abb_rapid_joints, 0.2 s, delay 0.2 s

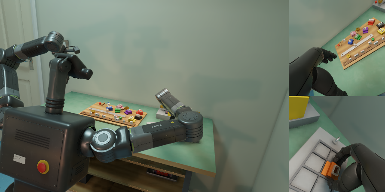R joints 134 62 -112 100 66 -100 103, 550 -440 64, 2 0 -100, 33 -94 1, 43, tips 15 18 124, 24 75 126, 7 76 126, -10 43 56, -22 42 51. L joints 155 40 -78 113 107 -105 76, 386 124 302, 0 0 -100, -100 0 0, 96, tips 15 12 123, 21 -106 124, 4 -106 125, -13 -107 122, -28 -104 102. Torso joints 118. Base. Camera -458 -499 598, 91 25 -34, 29 -95 9
T_ROB_R: MoveAbsJ [133.8,62.5,-111.9,100.4,66.3,-99.8,102.8], vmax, fine, tool0;
T_ROB_R: g_MoveTo 42.5;
T_ROB_R: Set_thumb [14.8,18.0,124.1];
T_ROB_R: Set_index [23.7,75.5,125.7];
T_ROB_R: Set_middle [6.6,75.5,125.6];
T_ROB_R: Set_ring [-9.8,42.7,56.0];
T_ROB_R: Set_little [-22.0,41.8,50.7];
T_ROB_L: MoveAbsJ [154.6,39.9,-77.7,112.7,106.6,-104.6,76.0], vmax, fine, tool0;
T_ROB_L: g_MoveTo 96.0;
T_ROB_L: Set_thumb [15.1,12.0,123.1];
T_ROB_L: Set_index [21.1,-105.7,124.2];
T_ROB_L: Set_middle [4.0,-106.2,125.3];
T_ROB_L: Set_ring [-12.5,-106.9,121.5];
T_ROB_L: Set_little [-28.1,-104.4,102.2];
Set_torso [117.8];
Set_base [0.0,0.0,0.0];

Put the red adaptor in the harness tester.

T_ROB_R: MoveAbsJ [134.0,53.7,-108.8,94.5,70.1,-102.5,102.9], vmax, fine, tool0;
T_ROB_R: g_MoveTo 40.4;
T_ROB_R: Set_thumb [14.8,19.3,124.1];
T_ROB_R: Set_index [23.8,74.5,125.7];
T_ROB_R: Set_middle [6.6,74.8,125.6];
T_ROB_R: Set_ring [-9.7,40.8,63.8];
T_ROB_R: Set_little [-21.6,39.8,56.6];
T_ROB_L: MoveAbsJ [154.6,39.9,-77.7,112.6,106.6,-104.6,75.9], vmax, fine, tool0;
Set_base [0.1,0.0,0.0];
